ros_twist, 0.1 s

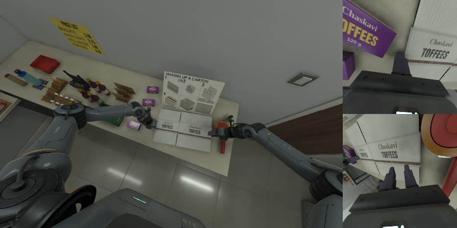R 459 -191 98, -9 52 -85, 14 -84 -52, 26. L 389 230 17, 3 -17 -98, 16 -97 18, 0. Base. Camera 213 19 899, 34 12 -93, 34 -94 0

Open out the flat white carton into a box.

right_twist: {linear: {x: 0.017, y: -0.101, z: -0.128}, angular: {x: 0.00, y: 0.00, z: 0.00}}
right_gripper: {position: 0.026}
left_twist: {linear: {x: 0.001, y: 0.001, z: -0.012}, angular: {x: 0.00, y: 0.00, z: 0.00}}
left_gripper: {position: 0.000}
cmd_vel: {linear: {x: 0.000, y: 0.000}, angular: {z: 0.00}}
